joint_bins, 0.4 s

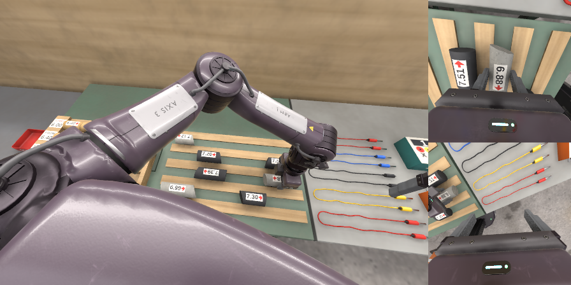R joints -15 127 12 117 -66 28 132, 409 -370 256, 0 0 -100, -1 -100 0, 110. L joints 89 -11 -117 72 -64 6 -76, 432 -103 33, 1 1 -100, -94 -33 -1, 47. Torso joints 778. Base. Head 26 57. Camera 119 27 651, 49 24 -84, 43 -90 0

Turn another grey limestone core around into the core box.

129 128 128 128 127 129 128 255 155 142 146 156 111 140 144 69 126 128 128 128 128 128
